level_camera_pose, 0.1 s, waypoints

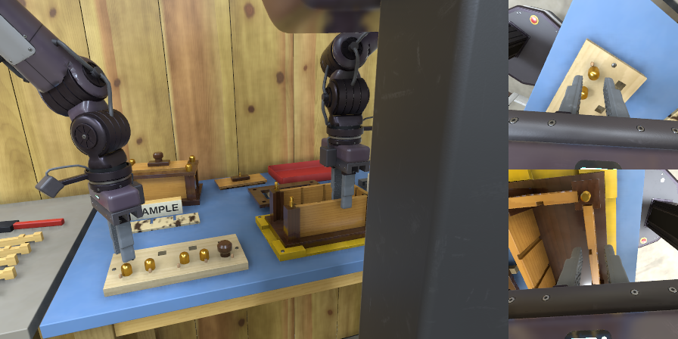R 171 258 616, 0 100 0, 25 0 -97, 28. L -239 287 492, 1 100 0, -66 0 75, 27. Base. Camera 351, -1 29 96, 100 4 0
R543565404500600500525500403028 L440572373501600500434500575027 B500500500

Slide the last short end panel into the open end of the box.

R543558404500600500527500404028 B500499500
